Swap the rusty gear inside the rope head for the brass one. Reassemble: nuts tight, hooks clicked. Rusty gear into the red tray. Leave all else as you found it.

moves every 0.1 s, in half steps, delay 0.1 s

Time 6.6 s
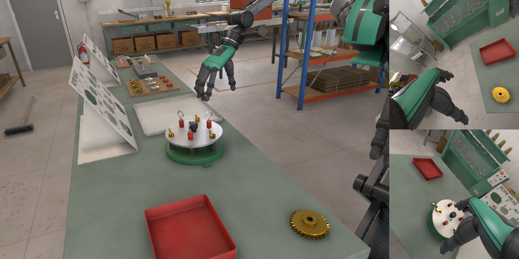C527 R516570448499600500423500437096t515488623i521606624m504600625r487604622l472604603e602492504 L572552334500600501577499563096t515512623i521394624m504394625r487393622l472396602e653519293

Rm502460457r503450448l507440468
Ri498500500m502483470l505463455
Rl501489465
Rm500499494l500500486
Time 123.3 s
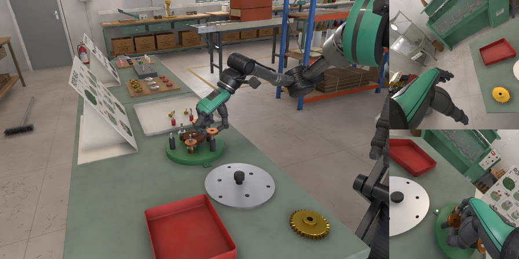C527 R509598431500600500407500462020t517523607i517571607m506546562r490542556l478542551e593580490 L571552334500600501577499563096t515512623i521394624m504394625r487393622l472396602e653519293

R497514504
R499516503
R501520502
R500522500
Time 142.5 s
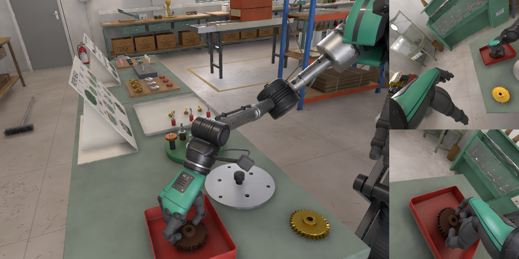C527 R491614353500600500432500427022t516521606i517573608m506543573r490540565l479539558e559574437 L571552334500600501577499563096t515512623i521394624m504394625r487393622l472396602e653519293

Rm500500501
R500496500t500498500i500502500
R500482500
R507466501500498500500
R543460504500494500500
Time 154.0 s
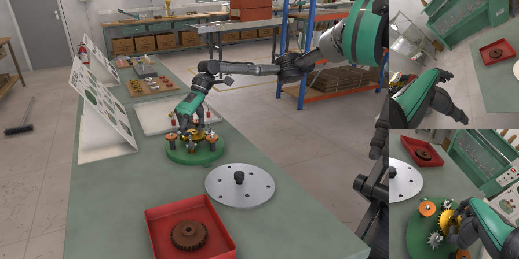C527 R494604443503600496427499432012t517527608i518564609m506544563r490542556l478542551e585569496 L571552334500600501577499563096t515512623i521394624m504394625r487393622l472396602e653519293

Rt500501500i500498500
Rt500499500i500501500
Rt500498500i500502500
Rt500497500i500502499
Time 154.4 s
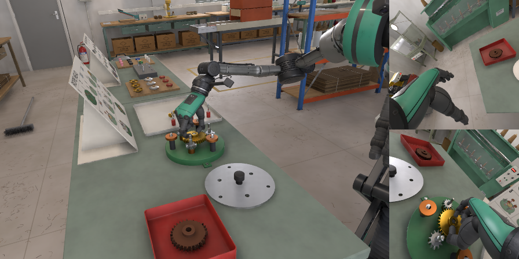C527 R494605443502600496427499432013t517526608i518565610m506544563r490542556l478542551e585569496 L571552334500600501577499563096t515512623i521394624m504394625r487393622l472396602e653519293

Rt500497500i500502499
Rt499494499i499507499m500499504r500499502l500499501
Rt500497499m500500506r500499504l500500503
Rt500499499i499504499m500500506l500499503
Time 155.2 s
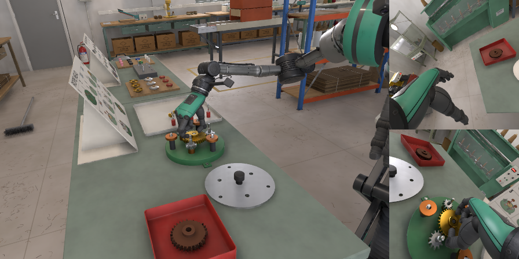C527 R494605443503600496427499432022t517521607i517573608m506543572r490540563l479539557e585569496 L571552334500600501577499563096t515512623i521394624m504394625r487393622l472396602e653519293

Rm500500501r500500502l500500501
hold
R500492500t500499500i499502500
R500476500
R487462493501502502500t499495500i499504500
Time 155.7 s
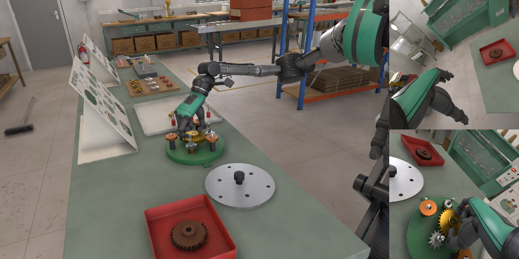C527 R494604443503600496427499432023t517521607i517574608m506544574r490540566l478539559e585569496 L571552334500600501577499563096t515512623i521394624m504394625r487393622l472396602e653519293

R457456480504504503500i499504500
R434456470505504502500
R427458467506504503500i500501500
R439472476505504504500
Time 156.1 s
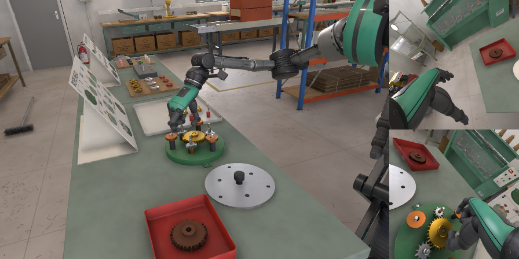C527 R487597440502600498425500433029t516516607i516578608m506544574r490540566l478539559e577563494 L572552334500600501577499563096t515512623i521394624m504394625r487393622l472396602e653519293

R462494489
R481512499
R491514500
R494510501
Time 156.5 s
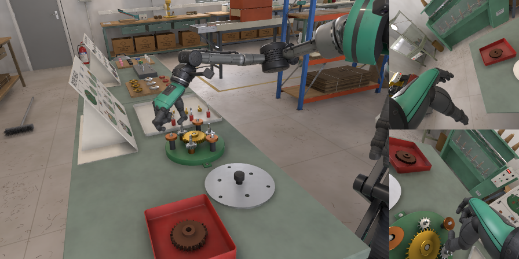C527 R478594437500600500424500435030t516516607i516578608m506544574r490540566l478539559e569557491 L571552334500600501577499563096t515512623i521394624m504394625r487393622l472396602e653519293

hold
hold
hold
hold
Re501518490
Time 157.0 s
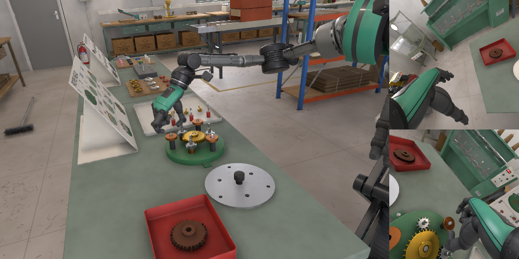C527 R477596437500600500424500435030t516516607i516578608m506544574r490540566l478539559e569558491 L571552334500600501577499563096t515512623i521394624m504394625r487393622l472396602e653519293

Re503542476
R500500500e503556464
Re504556457
R498498501e501552452
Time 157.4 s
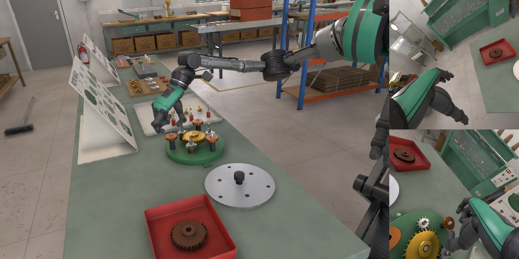C527 R477596437500600500424500435030t516516607i516578608m506544574r490540566l478539559e569565487 L571552334500600501577499563096t515512623i521394624m504394625r487393622l472396602e653519293

Re500540459
R500500500
hold
hold
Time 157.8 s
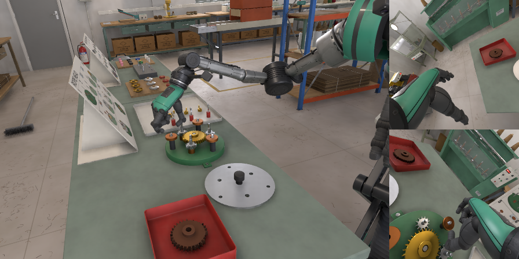C527 R477596437500600500424500435030t516516607i516578608m506544574r490540566l478539559e570573479 L571552334500600501577499563096t515512623i521394624m504394625r487393622l472396602e653519293

R502516499500502500500
R504532498
R502536499
R500526500
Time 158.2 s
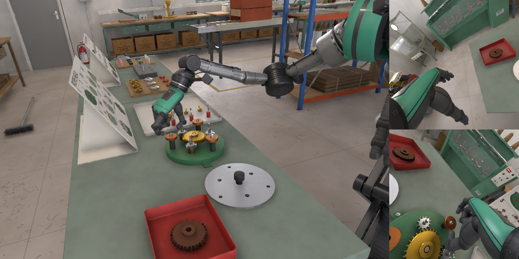C527 R477599437500600500424500435030t516516607i516578608m506544574r490540566l478539559e570574479 L572552334500600501577499563096t515512623i521394624m504394625r487393622l472396602e653519293

R500516500
R502510499
hold
hold
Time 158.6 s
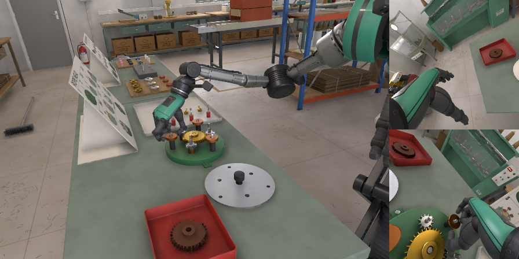C527 R477603437500600500424500435030t516516607i516578608m506544574r490540566l478539559e571575479 L571552334500600501577499563096t515512623i521394624m504394625r487393622l472396602e653519293

hold
Rt501505499i501494500
Rt501511499i501489500
Rt501512500i501489500
Rt500499500i500500499
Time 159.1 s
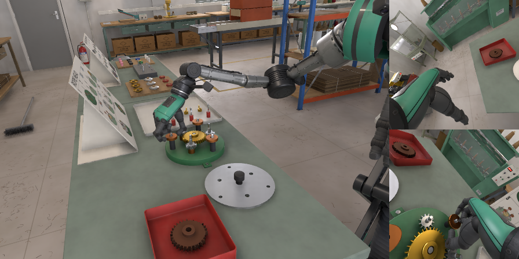C527 R477603437500600500424500435022t516521606i517572608m506544574r490540566l478539559e572575479 L571552334500600501577499563096t515512623i521394624m504394625r487393622l472396602e653519293

Rt500501499i500498498m500500498r500500498l501500499
Rt500505497i501494496m500500497r500500497l501500497
Rt500507498m500500497r500500497
Rt501510498i501491498m500500497r500500497l501500497
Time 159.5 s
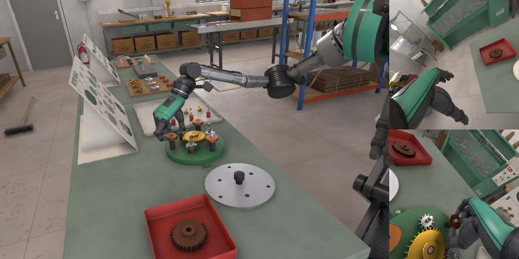C527 R477603437500600500424500435019t516523606i517570607m506544572r490540564l479539557e572575479 L571552334500600501577499563096t515512623i521394624m504394625r487393622l472396602e653519293

Rm500500497r500500497
Rm500500497r500500497l501501498
Rm500500497r500500497l500500498
R500496500t501510497m500500497l500500498
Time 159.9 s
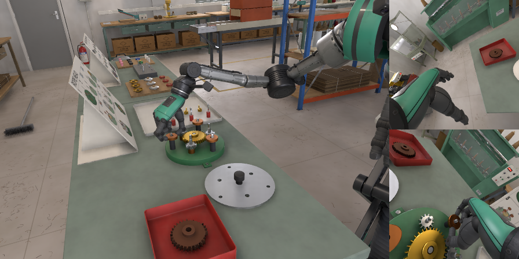C527 R477603437500600500424500435019t516523607i517570608m506544568r490540561l479540554e571575479 L572552334500600501577499563096t515512623i521394624m504394625r487393622l472396602e653519293

R500486500m500500497r500501497l500500498
R500468500
R500452500m500500497l500501499
R521452493
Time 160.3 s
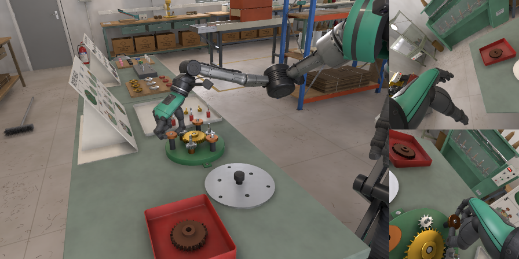C527 R477601437500600500424500435019t517523607i517570608m506544565r490541558l479540552e571574479 L571552334501600501577499563096t515512623i521394624m504394625r487393622l472396602e653519293

R557466478500498500500m500501498r500501499l500501499
R580484468500496500500
R580492468500496500500
R557502476r499501499l500501500
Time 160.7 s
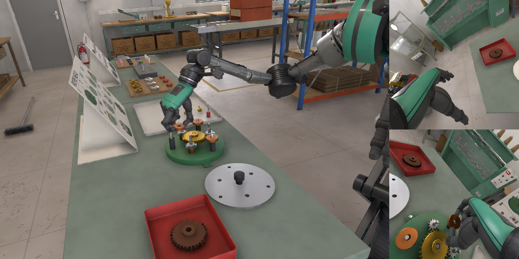C527 R488593432499600500425499434019t517523607i517570608m506545562r490541557l478541551e577577482 L571552334501600501577499563096t515512623i521394624m504394625r487393622l472396602e653519293

R521512489501498497500
R496518497
R491512500
R496506500
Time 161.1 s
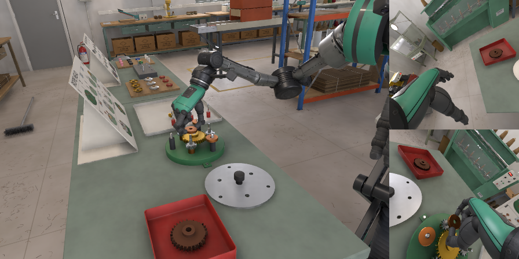C527 R493595430500600500425500433019t517523607i517570608m506545562r490542556l478542551e579578482 L572552334500600501577499563096t515512623i521394624m504394625r487393622l472396602e653519293

hold
hold
hold
hold
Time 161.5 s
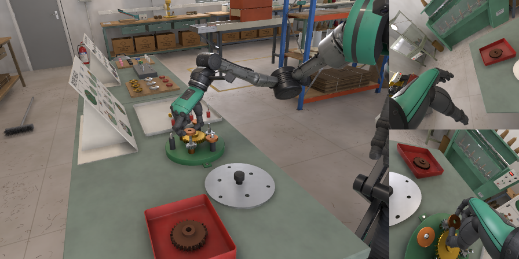C527 R492596430500600500425500433019t517523607i517570608m506545562r489542556l478542551e578578482 L571552334500600501577499563096t515512623i521394624m504394625r487393622l472396602e653519293

R502500499
R504502498
R504508498
R502514499
R500522500
R500528500
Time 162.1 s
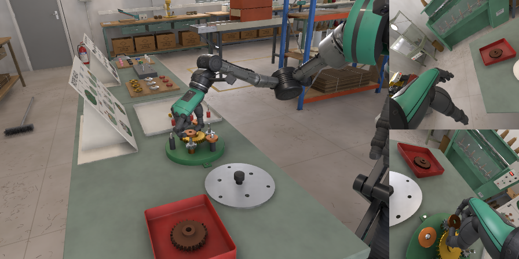C527 R493598430500600500425500433019t517523607i517570608m506545562r489542556l478542551e579579482 L571552334500600501577499563096t515512623i521394624m504394625r487393622l472396602e653519293

R500532500
R500530500
R501522502
R500512500t500507498i501493498r500501500
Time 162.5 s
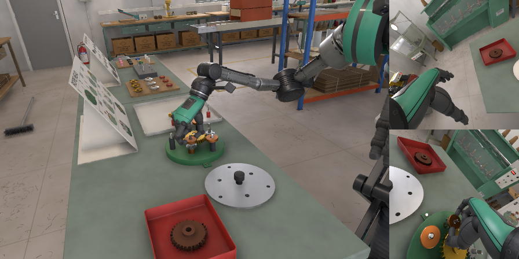C527 R492604430500600500425500433019t517523607i517570608m506545562r489542556l478542551e581581482 L571552334500600501577499563096t515512623i521394624m504394625r487393622l472396602e653519293

Rt500503499i500498499
R502500499t500499500i500501500r500499500
Rt500498500r500499500
Rt500498500i500502500
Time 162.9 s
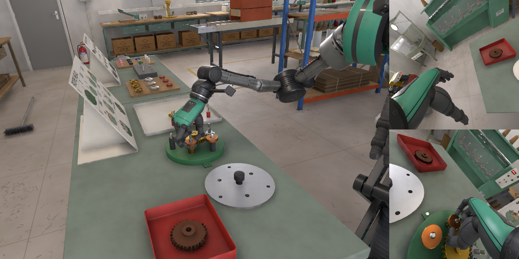C527 R492605430500600500425500433020t516523607i517571608m506545562r490542556l478542551e581581482 L572552334500600501577499563096t515512623i521394624m504394625r487393622l472396602e653519293

Rt500497500i500502500
Rt499496500i499504500
hold
Rt500499500
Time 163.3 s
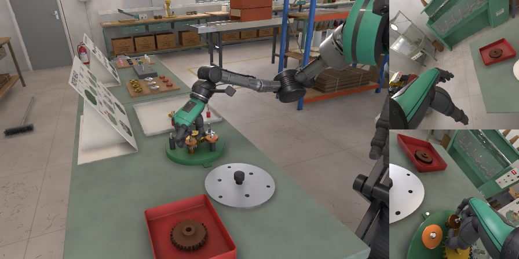C527 R493605430500600500425500433025t516519607i516574608m506545562r490542556l478542551e581581482 L571552334500600501577499563096t515512623i521394624m504394625r487393622l472396602e653519293

hold
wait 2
R500480500t500498500i500502499m500500502r500499504l500500502
R507462501m500499509l500499503
R536450503i500502500m500500508l500499503
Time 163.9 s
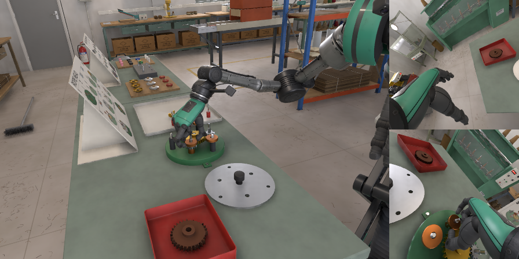C527 R493604430500600500425500433028t516518607i516576608m506545563r490541557l478542552e581580482 L571552334500600501577499563096t515512623i521394624m504394625r487393622l472396602e653519293

R572452507m500500506r500499505l501498505
R588458507500502500500m500500504
R583468507r500500504l501499504
R548490504r500500502
